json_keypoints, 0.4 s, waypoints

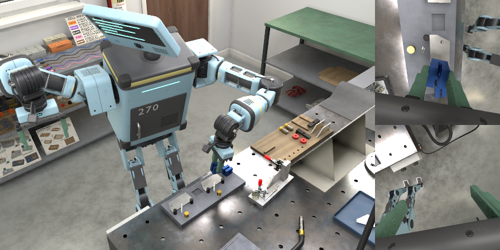R 337 -482 427, 0 0 -100, 0 -100 0, 110. L 425 95 120, -9 -11 -99, -99 5 9, 30. Base. Camera 1329 -505 1125, -71 37 -59, 48 88 -2
{"right": {"points": [336.4, -481.5, 546.5, 336.6, -416.6, 426.5, 336.6, -546.6, 426.6]}, "left": {"points": [436.8, 108.2, 238.9, 400.7, 96.3, 122.4, 450.2, 93.6, 117.9]}, "base": [0.0, 0.0, 0.000]}

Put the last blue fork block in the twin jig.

{"right": {"points": [336.6, -481.8, 545.5, 336.6, -416.7, 425.6, 336.6, -546.7, 425.4]}, "left": {"points": [444.2, 32.0, 208.6, 420.0, 13.8, 92.0, 439.9, 17.1, 89.1]}, "base": [-0.1, -0.1, 0.000]}
